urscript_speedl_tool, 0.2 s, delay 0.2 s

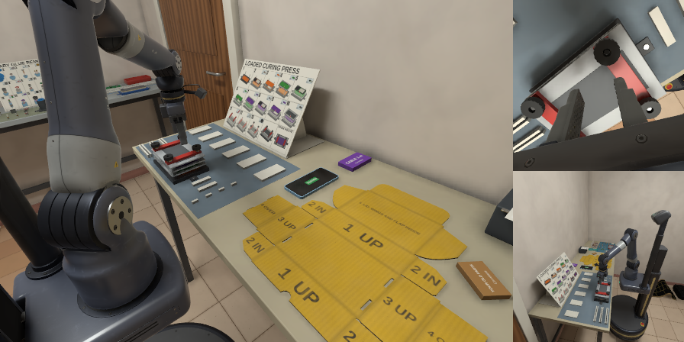R -258 335 794, 0 100 0, 27 0 -96, 37. Base. Camera 445, -4 51 86, 100 7 0

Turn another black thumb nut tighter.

speedl(in_tool([-0.035, -0.065, -0.011, 0.00, -0.03, -2.15]), a=5)
rq_move(170)
set_base([0.000, 0.000, 0.00])
